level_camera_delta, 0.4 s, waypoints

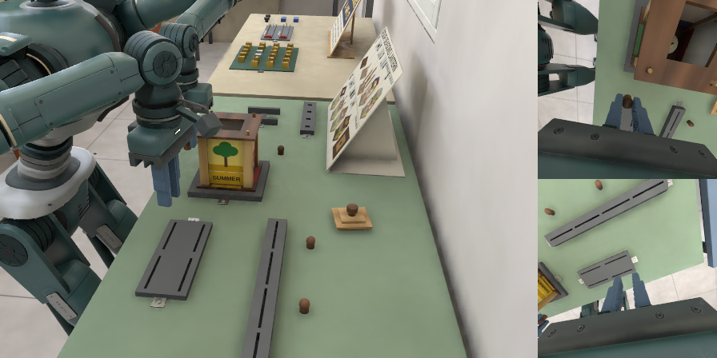R -148 407 649, 0 100 0, -28 0 -96, 18. L -167 466 952, 1 100 0, 99 -1 -15, 17. Base. Camera 621, 0 51 86, 100 -1 0

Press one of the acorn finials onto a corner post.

R500500500 L524457552501521501483 B500500500
